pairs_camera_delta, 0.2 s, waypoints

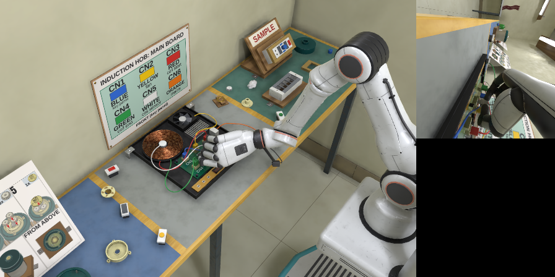R -14 41 1471, -70 -10 70, -66 47 -59, 2, tips 25 49 154, 26 82 156, 9 64 89, -14 62 79, -31 59 72. Base. Camera 1153, 0 -69 -73

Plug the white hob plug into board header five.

position x=+0 y=+1 z=+3 rotation rx=-0.6 ry=+0.1 rz=-0.2 grip=-2 thumb thumb_x=+0 thumb_y=+5 thumb_z=-2 index index_x=+1 index_y=-5 index_z=-2 middle middle_x=+0 middle_y=+0 middle_z=+0 ring ring_x=+0 ring_y=+0 ring_z=+0 little little_x=+1 little_y=+0 little_z=+0 | base forward=+0 left=+0 turn_left=+0.0
